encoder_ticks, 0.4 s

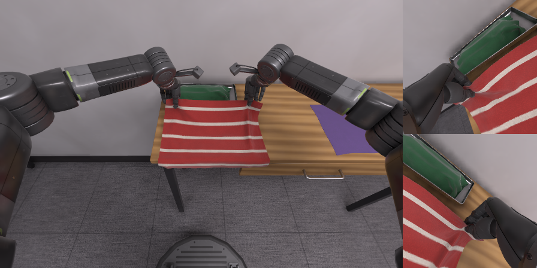R joints 79 34 -79 80 58 -71 47, 606 -181 910, -14 0 -99, 99 0 -14, 0, tips 13 43 124, 23 48 125, 4 51 126, -12 47 122, -27 49 109. L joints 89 25 -95 79 63 -67 60, 596 95 907, -14 0 -99, -99 1 14, 0, tips 12 -44 125, 22 -51 126, 2 -50 127, -13 -47 121, -28 -49 109. Torso joints 296. Base. Head 0 50. Camera 89 0 1379, 61 0 -79, 0 -100 0
2946,2438,1154,2953,2705,1238,2586,0,13,43,124,23,48,125,4,51,126,-12,47,122,-27,49,109,3056,2330,967,2943,2764,1286,2736,0,12,-44,125,22,-51,126,2,-50,127,-13,-47,121,-28,-49,109,296,0,0,2048,2048,2616

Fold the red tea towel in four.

2946,2438,1154,2953,2705,1238,2586,0,18,71,111,19,32,118,5,41,121,-12,46,122,-27,49,109,3056,2330,967,2944,2764,1286,2736,0,19,-75,111,19,-31,117,5,-40,121,-13,-47,121,-28,-49,109,296,0,0,2048,2049,2616
